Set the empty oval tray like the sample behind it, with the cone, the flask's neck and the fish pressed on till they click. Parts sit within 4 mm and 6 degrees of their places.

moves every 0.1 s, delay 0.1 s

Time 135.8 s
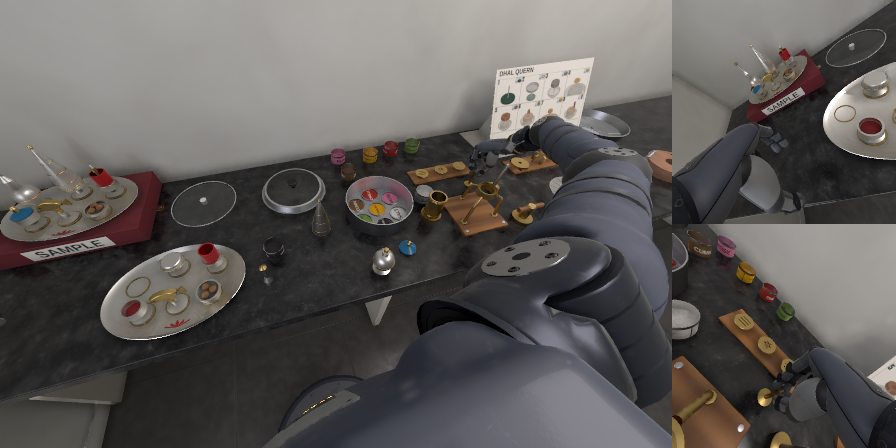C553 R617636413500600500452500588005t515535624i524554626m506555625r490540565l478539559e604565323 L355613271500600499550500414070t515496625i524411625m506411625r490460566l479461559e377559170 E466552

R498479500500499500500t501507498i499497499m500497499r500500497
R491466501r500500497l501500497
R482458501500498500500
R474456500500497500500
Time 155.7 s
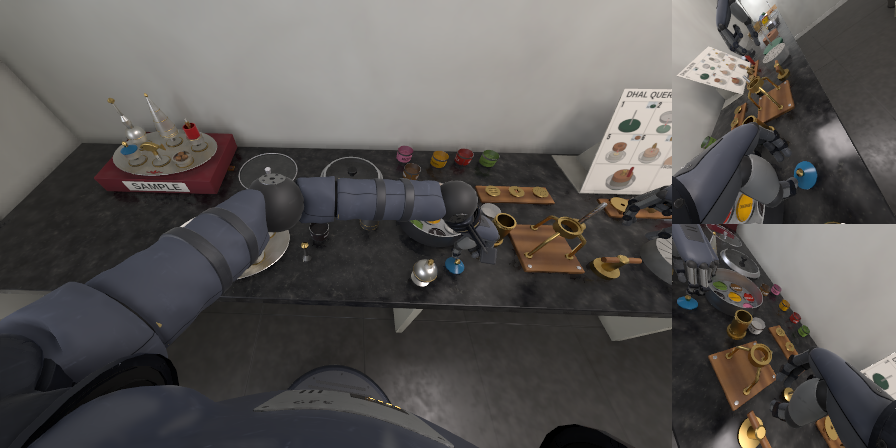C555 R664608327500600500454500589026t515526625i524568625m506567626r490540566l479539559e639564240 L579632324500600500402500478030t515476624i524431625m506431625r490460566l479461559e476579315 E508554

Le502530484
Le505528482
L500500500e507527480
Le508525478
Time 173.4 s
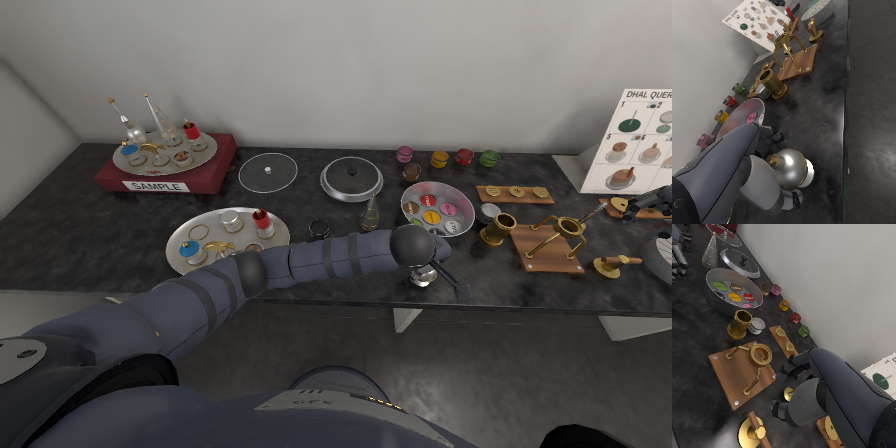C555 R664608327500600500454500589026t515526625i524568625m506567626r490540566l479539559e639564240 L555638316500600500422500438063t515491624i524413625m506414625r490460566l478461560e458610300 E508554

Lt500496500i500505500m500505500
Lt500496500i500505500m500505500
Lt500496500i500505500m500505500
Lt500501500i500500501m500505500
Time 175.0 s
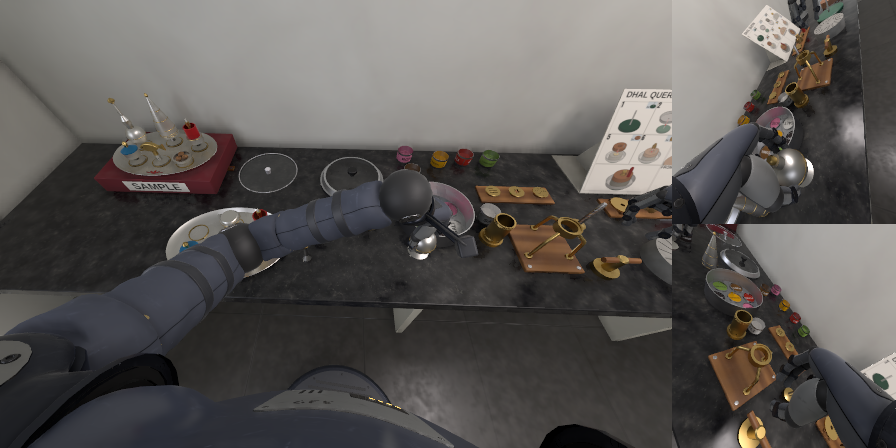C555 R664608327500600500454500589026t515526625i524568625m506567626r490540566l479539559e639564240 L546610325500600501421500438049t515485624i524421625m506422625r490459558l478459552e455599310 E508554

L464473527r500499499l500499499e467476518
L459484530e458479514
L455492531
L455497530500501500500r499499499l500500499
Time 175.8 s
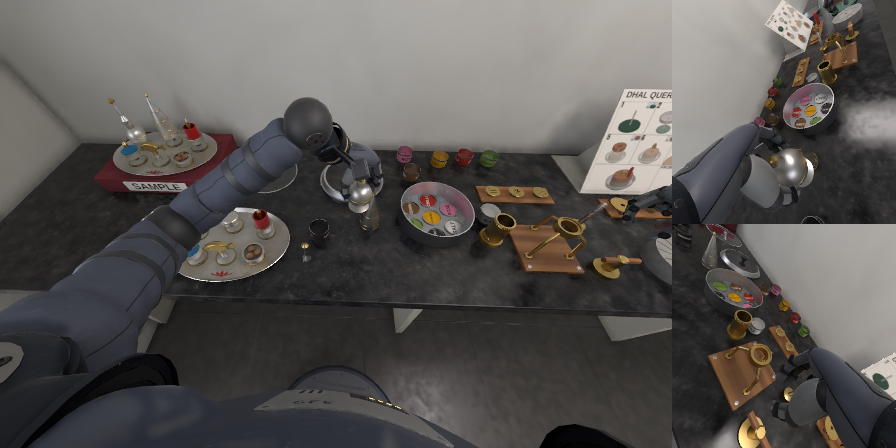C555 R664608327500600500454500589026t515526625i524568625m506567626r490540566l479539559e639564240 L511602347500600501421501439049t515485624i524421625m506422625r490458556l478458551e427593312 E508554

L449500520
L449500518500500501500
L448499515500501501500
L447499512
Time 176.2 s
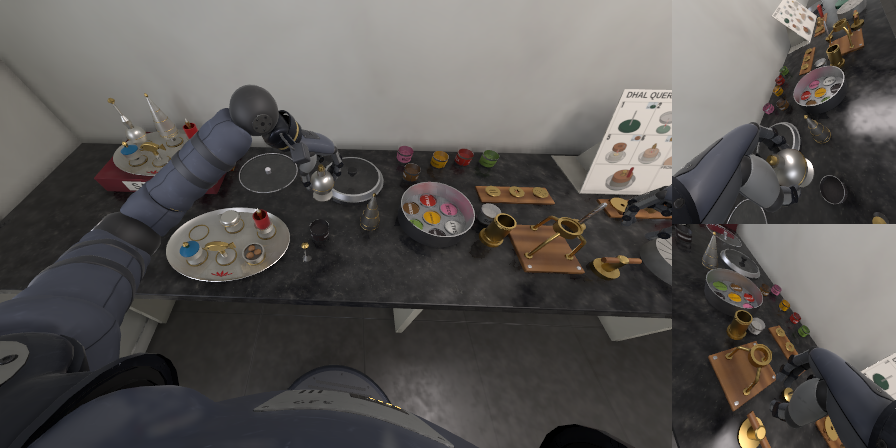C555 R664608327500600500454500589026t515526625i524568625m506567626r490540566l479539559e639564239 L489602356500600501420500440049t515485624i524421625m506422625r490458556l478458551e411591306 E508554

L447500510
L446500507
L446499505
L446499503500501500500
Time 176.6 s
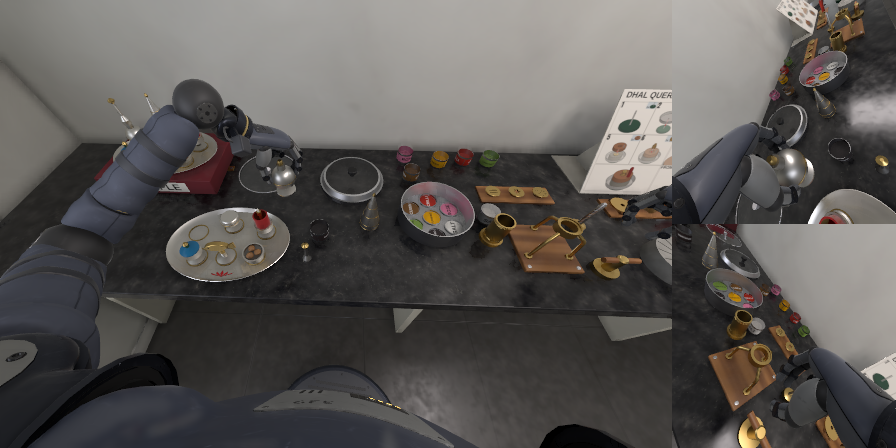C555 R664608327500600500454500589026t515526625i524568625m506567626r490540566l479539559e639564239 L466602359500600501420500441049t515485624i524421625m506422625r490458556l478458551e396587297 E508554

L446500500
L446500497
L446500494
L446500492499501500500
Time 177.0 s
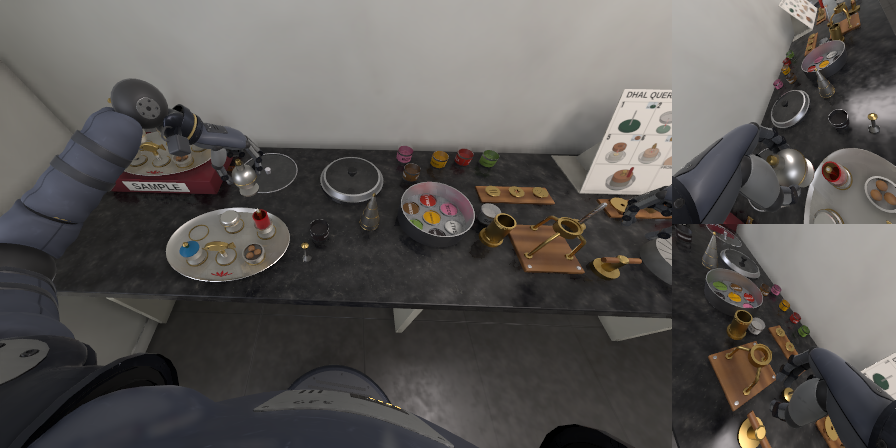C555 R664608327500600500454500589026t515526625i524568625m506567626r490540566l479539559e639564239 L443602359500600501419500441049t515485624i524421625m506422625r490458556l478458551e384583286 E508554

L447502491
L448506490500501501500
L452516490
L457527490
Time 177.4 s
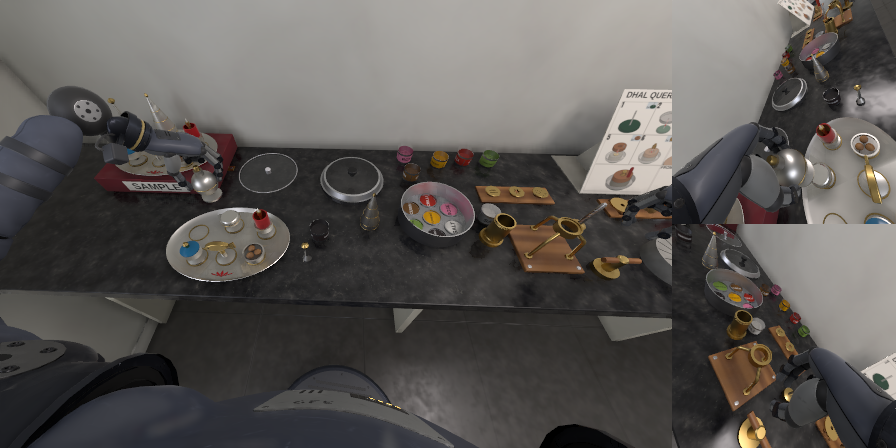C555 R664608327500600500454500589026t515526625i524568625m506567626r490540566l479539559e639564239 L420604355499600501418500443049t515485624i524421625m506422625r490458556l478458551e374575272 E508554

L466538491
L474544493
L479547494
L483544494500501500500
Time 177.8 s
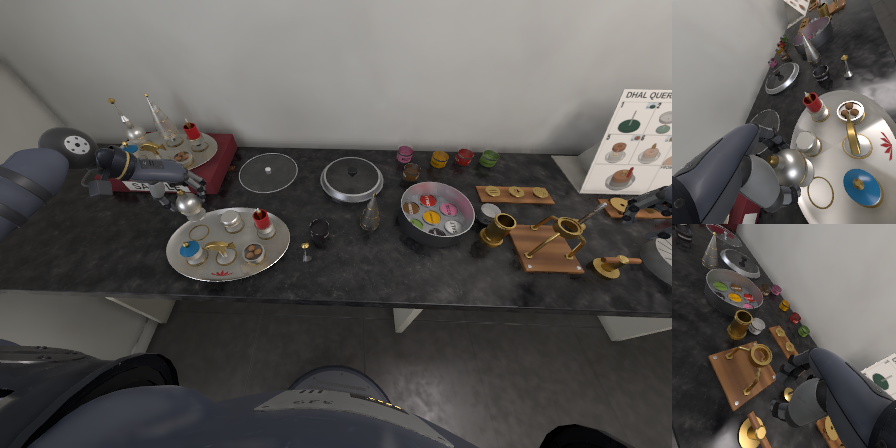C555 R664608327500600500454500589026t515526625i524568625m506567626r490540566l479539559e639564240 L405623351500600501418500443049t515485624i524421625m506422625r490458556l478458551e369572262 E508554

L488533495
L492521497
L496510498
hold
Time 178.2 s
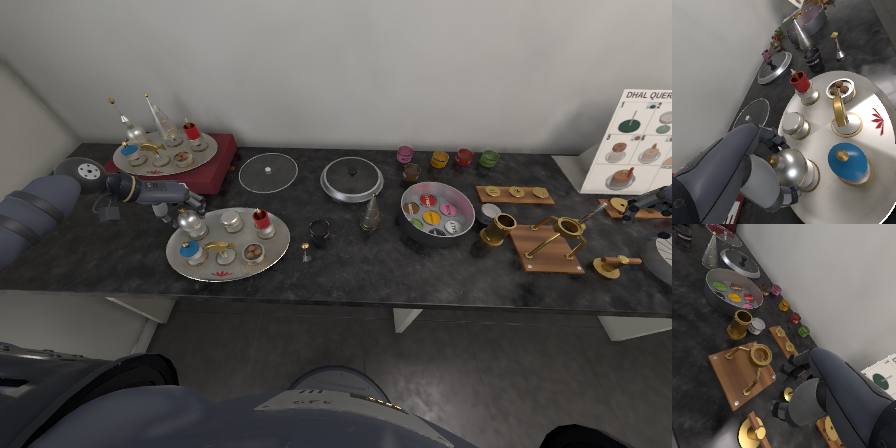C555 R664608327500600500454500589026t515526625i524568625m506567626r490540566l479539559e640564240 L401634349500600501418500443049t515485624i524421625m506422625r490458556l478458551e370576261 E508554

L500499500
hold
L500500500
hold
hold
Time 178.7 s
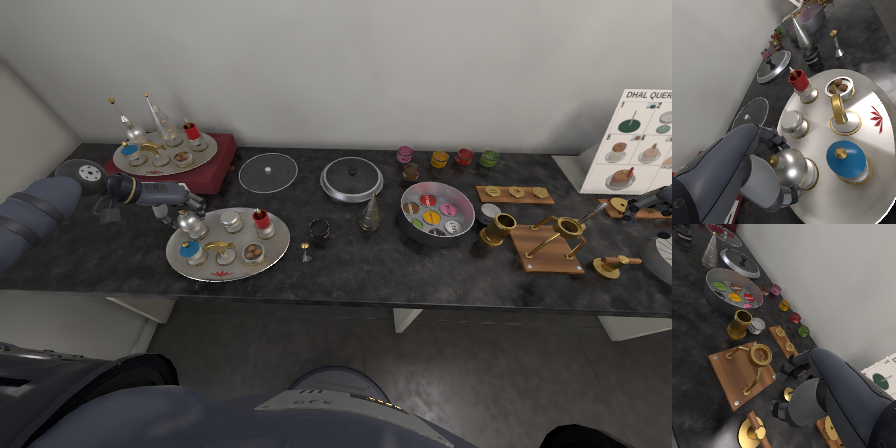C555 R664608327500600500454500589026t515526625i524568625m506567626r490540566l479539559e639564239 L401634349499600501418500443049t515485624i524421625m506422625r490458556l478458551e370576260 E508554

hold
L500502500
L500506500
L500507500
L500505500
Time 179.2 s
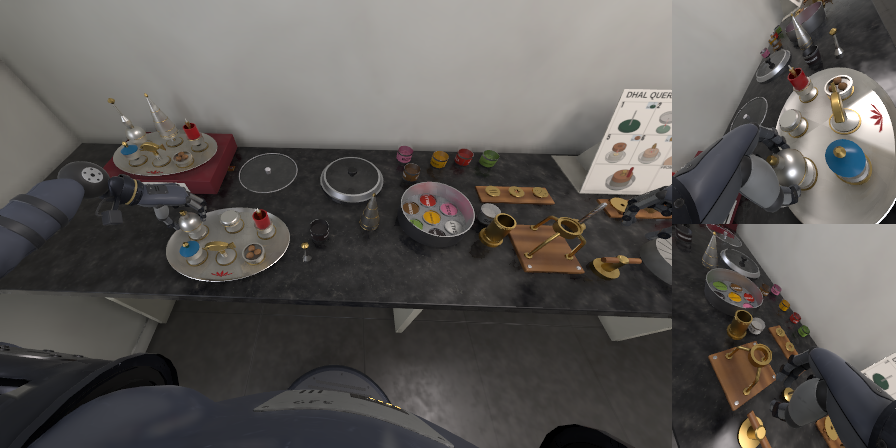C555 R664608327500600500454500589026t515526625i524568625m506567626r490540566l479539559e639564239 L401636349500600500418500443049t515485624i524421625m506422625r490458556l478458551e371577261 E508554

L500503500500500501500
hold
hold
L500500500
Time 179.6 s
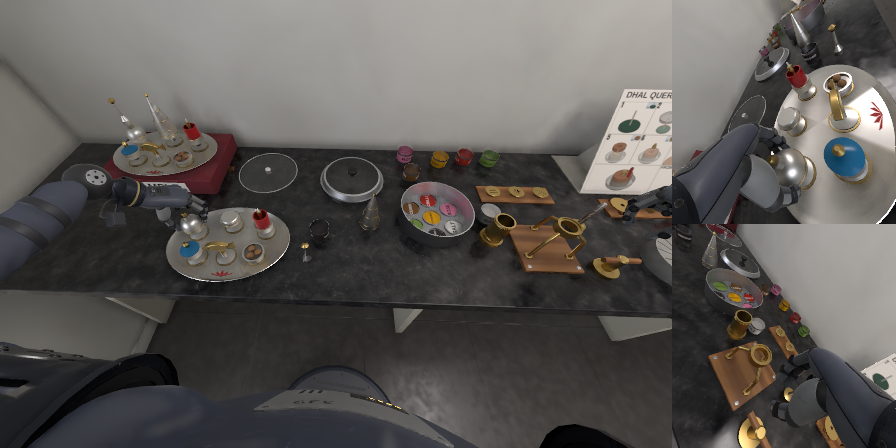C555 R664608327500600500454500589026t515526625i524568625m506567626r490540566l479539559e639564240 L401637349499600500418499443049t515485624i524421625m506422625r490458556l478458551e371578261 E508554

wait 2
Lt501491499i499505500m500505499r500499500
Lt500497500i500502500m500502500
Lt500501500i500499500m500499500r500501500
Lt500502500i500498500m500498500r500501500
Lt500503500i500496500m500496500
Lt500504500i500495500m500495500
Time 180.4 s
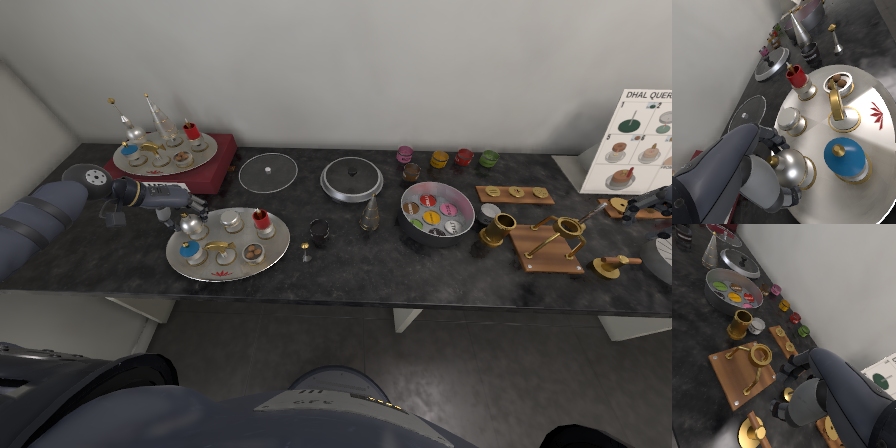C554 R664608327500600500454500589026t515526625i524568625m506567626r490540566l479539559e639564240 L401637349499600500418499443053t515487624i524420625m506420625r490458556l478458551e371578261 E508554

Lt500508500i500492500m500491500r500500503l501501504
Lm500493500r500501504l500501503
Lr500501507l501502506
Ll500501503
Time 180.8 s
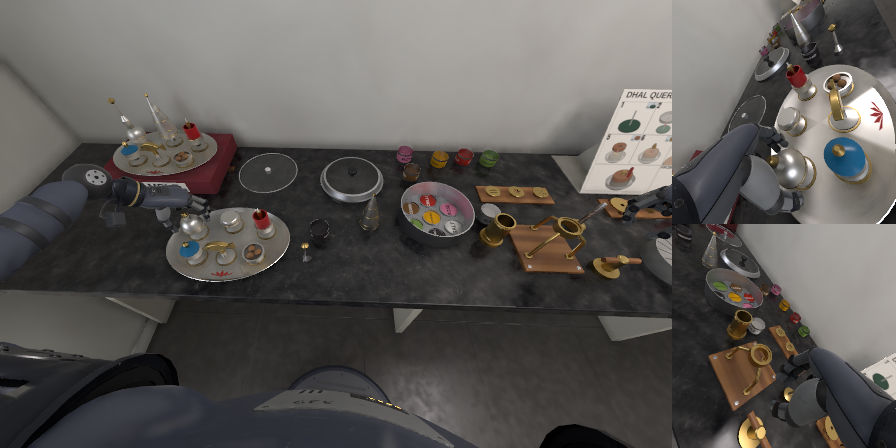C555 R664608327500600500454500589026t515526625i524568625m506567626r490540566l479539559e639564240 L401637349499600500418499443068t515495624i524412625m506411625r490459560l478459554e371578261 E508554

L500499500r500501504l500500503
L501491500r500500502l500500502
L504481499r500500502
L515473496
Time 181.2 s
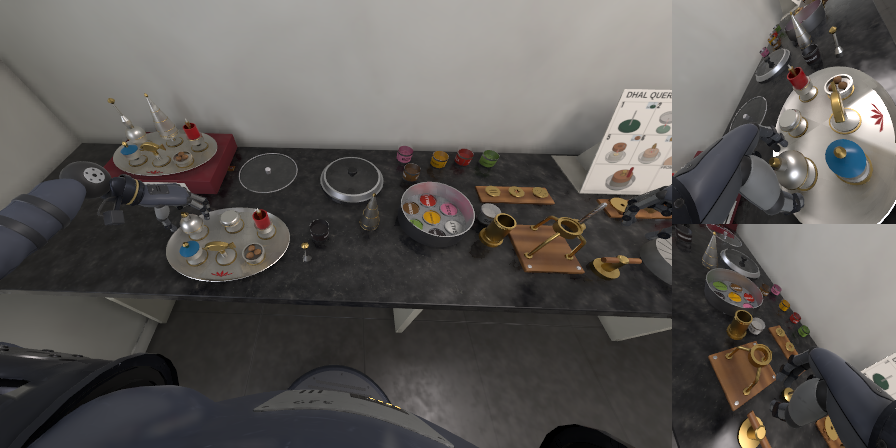C555 R664608327500600500454500589026t515526625i524568625m506567626r490540566l479539559e639564239 L402633349499600501418499443070t515496624i524411625m506411625r490460565l478460558e370576260 E508554

L527469492500501500500l501500501
L535469490
L540472489500501499500
L544479488
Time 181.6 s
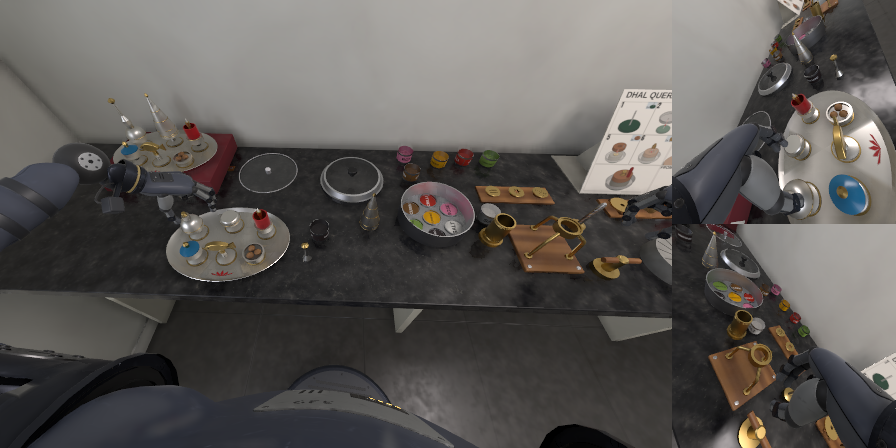C554 R664608327500600500454500589026t515526625i524568625m506567626r490540566l479539559e639564240 L413622346498600501417499444070t515496624i524411625m506411625r490460566l479461559e368570260 E508554

L546486488499501499500
L548491488
L549494487500501499500
L550497487
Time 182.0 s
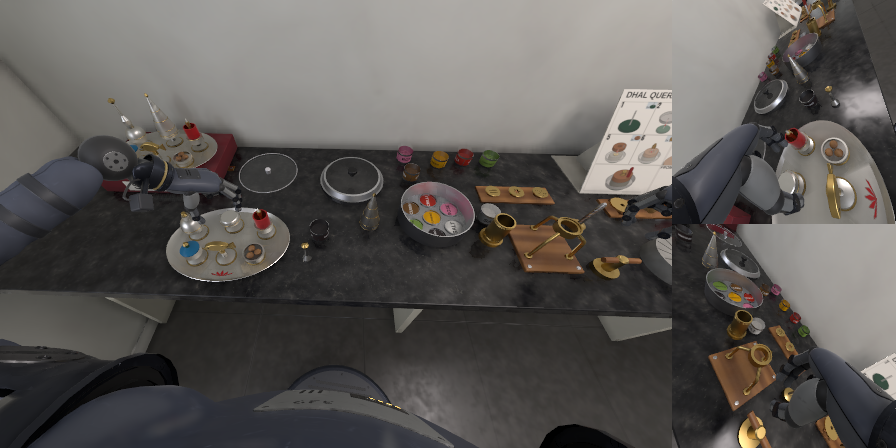C555 R664608327500600500454500589026t515526625i524568625m506567626r490540566l479539559e639564240 L434616341499600500416499445070t515496624i524411625m506411625r490460566l479461559e370572263 E508554

L550499487500502500500
L550500487
L549501487500501499500
L549503487500501499500
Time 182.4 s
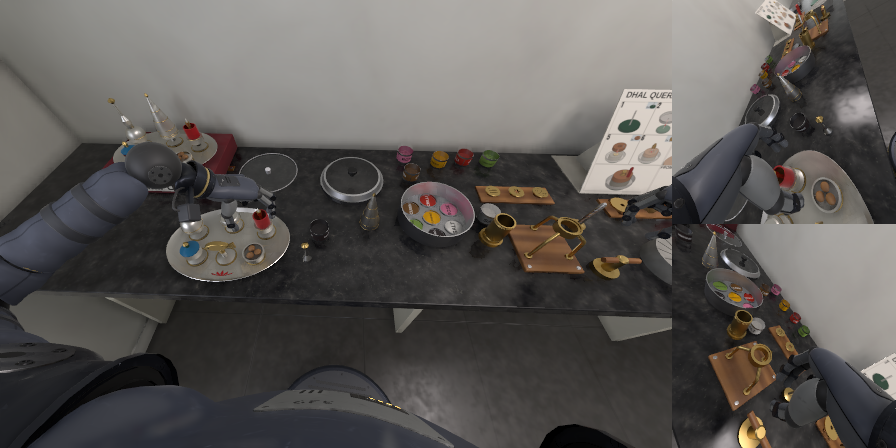C555 R664608327500600500454500589026t515526625i524568625m506567626r490540566l479539559e639564240 L455616336499600500415499447070t515496624i524411625m506411625r490460566l479461559e376583271 E508554

L548506487
L545510488500501500500
L540513489
L528513492500501499500
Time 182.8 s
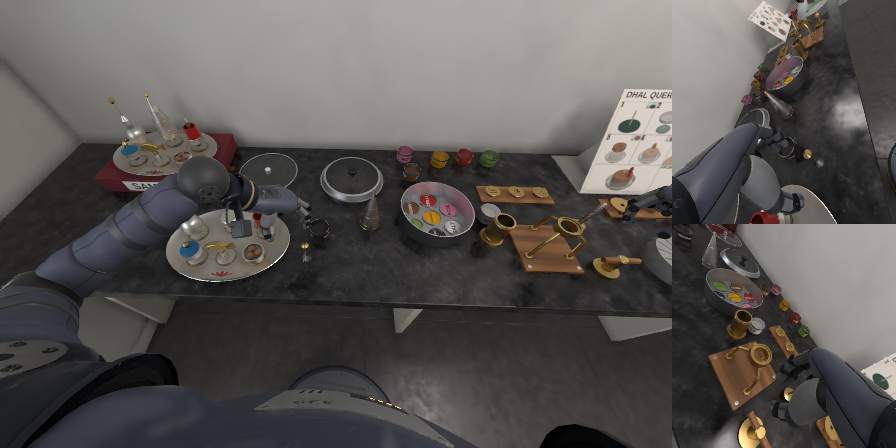C555 R664608327500600500454500589026t515526625i524568625m506567626r490540566l479539559e639564240 L475619330499600500415499448070t515496624i524411625m506411625r490460566l479461559e388595280 E508554

L515511495
L506507498
L502503499
hold
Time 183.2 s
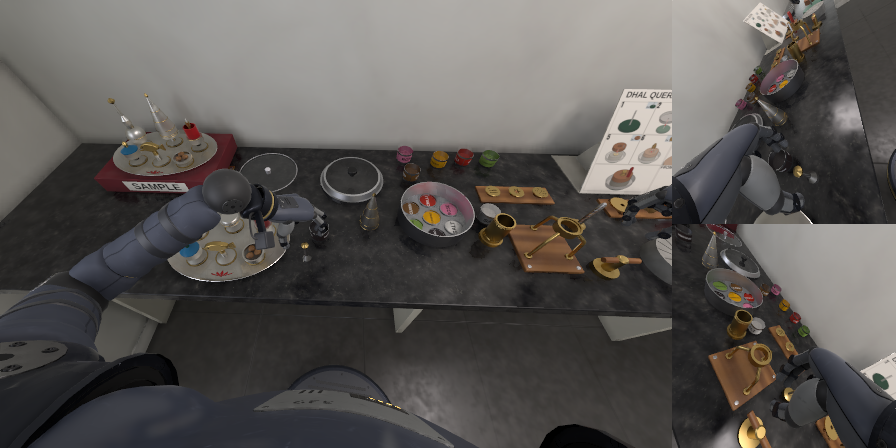C554 R664608327500600500454500589026t515526625i524568625m506567626r490540566l479539559e639564240 L482623329500600500414500449070t515496624i524411625m506411625r490460566l479461559e394600283 E508554

hold
L501500500
L500500500
hold
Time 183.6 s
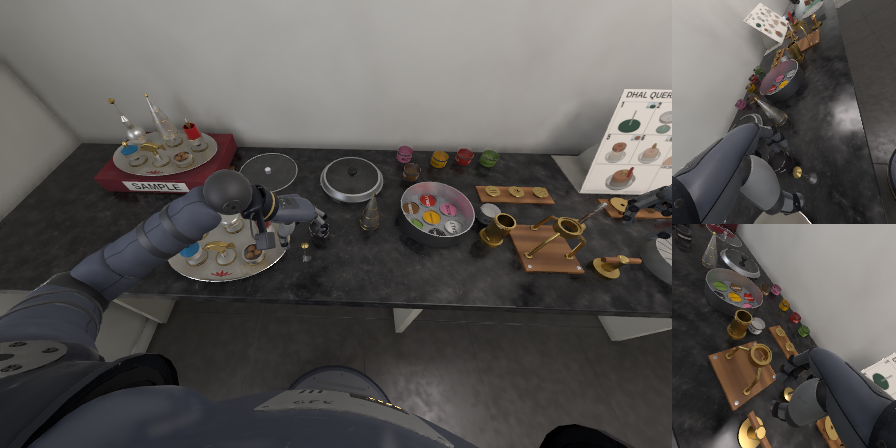C555 R664608327500600500454500589026t515526625i524568625m506567626r490540566l479539559e639564240 L482623329500600500414500449070t515496624i524411625m506411625r490460566l479461559e394601283 E508554

hold
L499509500t500495500i500504500m500504500
L498519501t500487500i500512500m500512500
L499527501i500512500m500512500
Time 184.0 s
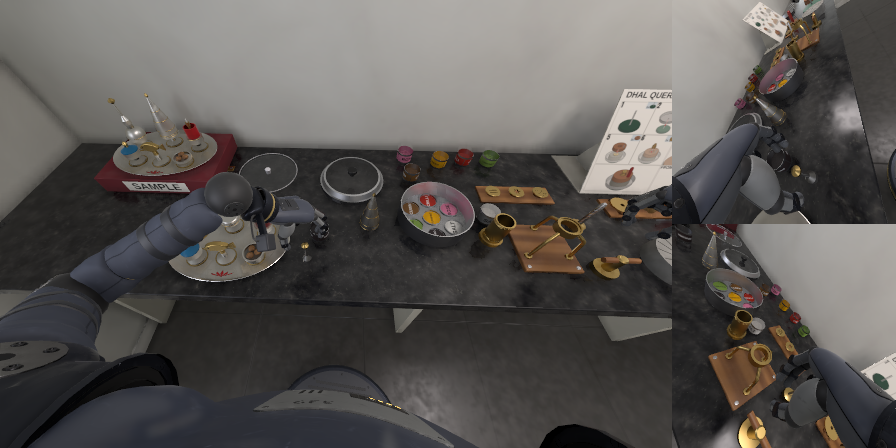C555 R664608327500600500454500589026t515526625i524568625m506567626r490540566l479539559e639564240 L482626329500600500414500449065t515493624i524414625m506413625r490460566l479461559e394601282 E508554

L499531500t500499500i499501500m500501500
L500532500t501495500i499502500m500502500r500500499l500500499
L500530500t500497500i500503500m500504500r500500501l500500501
L500524500m500505500
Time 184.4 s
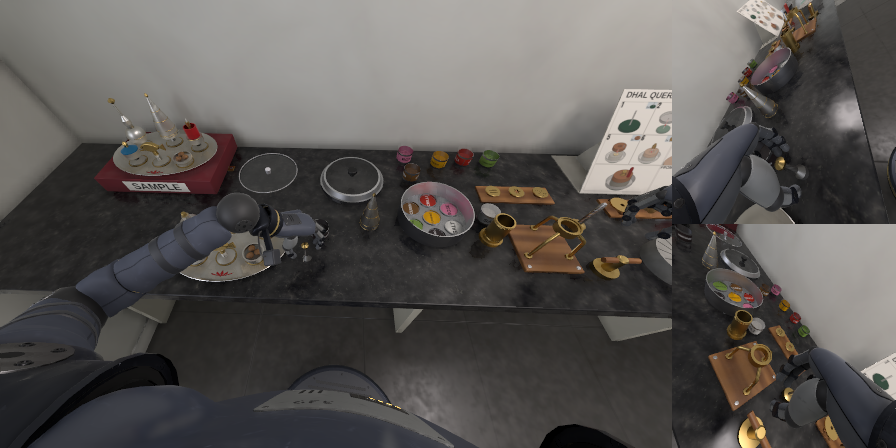C554 R664608327500600500454500589026t515526625i524568625m506567626r490540566l479539559e639564240 L481639329500600500414500449048t515484624i523421625m506421625r490460565l479461559e393604277 E508554

L500516500t500498500i500502500m500501500r500500501l500500501
L500508500t501493499i500504499m500503499r500500498l500500498
Lt500499500i500501500m500501500r500500499l501500500
hold
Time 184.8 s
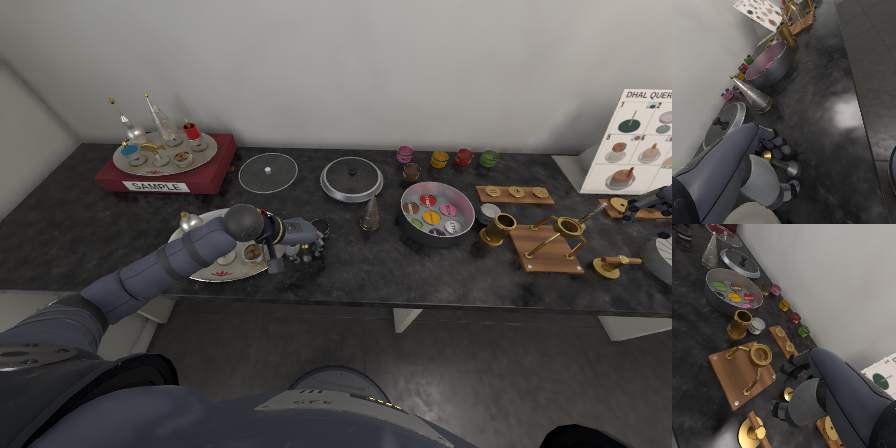C555 R664608327500600500454500589026t515526625i524568625m506567626r490540566l479539559e639564240 L481645329500600500414500449038t515479624i524426625m506425625r490460566l478461559e394606275 E508554

Lr500500501l500500501
Lt500497500i500504500m500504500
Lt500495500i500505500m500505500
Li500505500m500505500
Lt500496500i500505500m500505500
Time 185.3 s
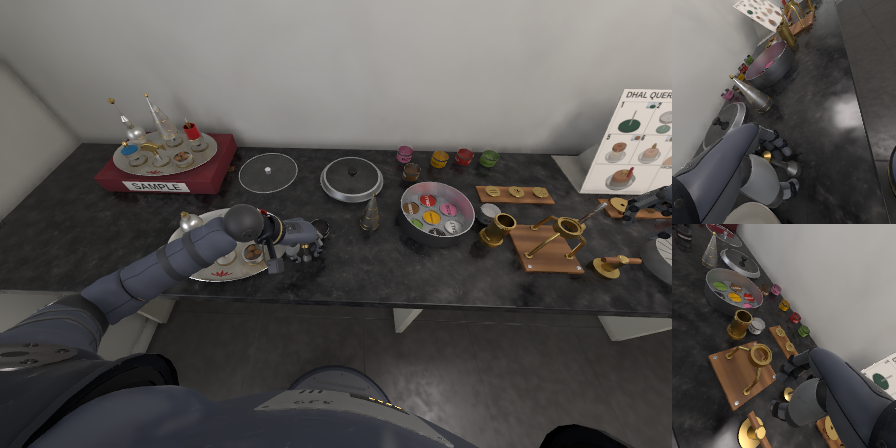C555 R664608327500600500454500589026t515526625i524568625m506567626r490540566l479539559e639564240 L481645329500600500414500449033t515477624i524430625m506429625r490460566l478461560e394606275 E508554

Lt500496500i500505500m500505500
Lt500496500i500505500m500505500
Lt500496500i500505500m500505500
Lt500496500i500505500m500505500
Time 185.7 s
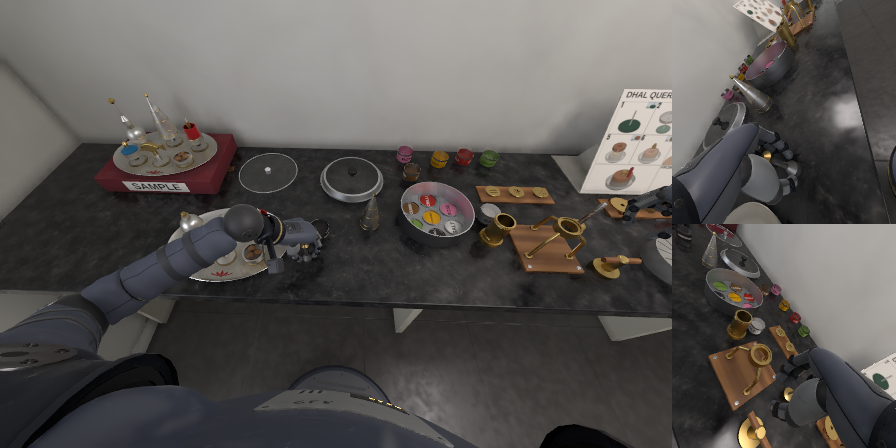C555 R664608327500600500454500589026t515526625i524568625m506567626r490540566l479539559e639564240 L481645329500600500414500449021t515472624i524436626m506436625r490460566l478461560e394606275 E508554

Lt500496500i500505500m500505500
Lt500496500i500506500m500505500
Lt500495500i500506500m500505500
Lt499500500i500500499m500505500
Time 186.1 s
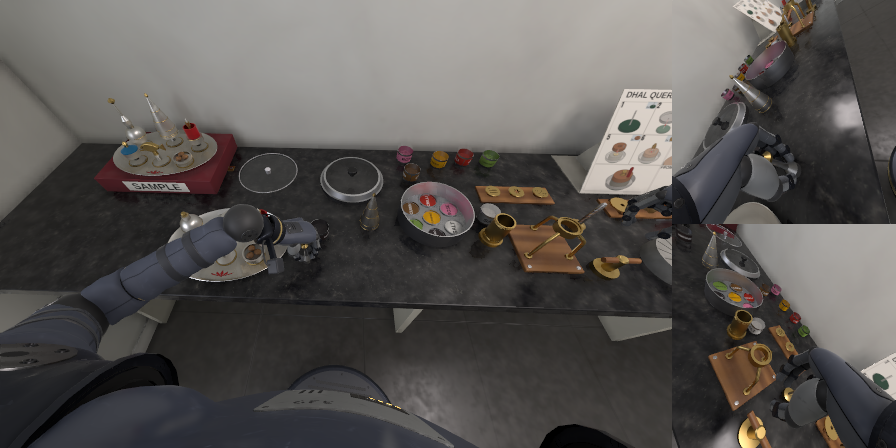C554 R664608327500600500454500589026t515526625i524568625m506567626r490540566l479539559e639564240 L481645329500600500414500449013t515469625i524441626m506442626r490460566l478461560e394606275 E508554

Lt500496499i499503499m500502499
Lt501488497i499506498m500504498r500500498l501500498
Lt502484495i499508498m500505497r500500497
Lt502486496r500500497l501500497
